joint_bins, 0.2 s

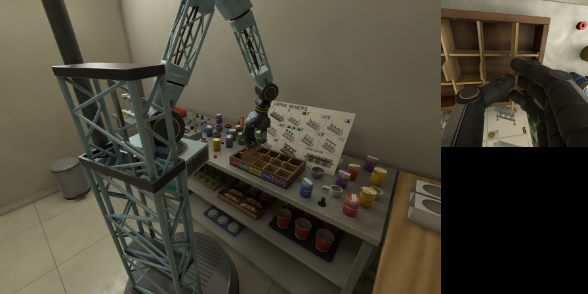R joints 34 21 0 132 16 34 -123, 447 -216 906, 0 18 -98, 25 95 17, 0, tips 0 -10 175, 30 2 176, 0 12 179, -30 2 176. Torso joints 478. Base. Camera -435 -510 1367, 78 43 -46, 47 -88 -3

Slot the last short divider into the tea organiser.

128 129 128 128 128 126 128 0 128 128 128 128 128 128 128 128 128 128 128 128 128 128 128 128
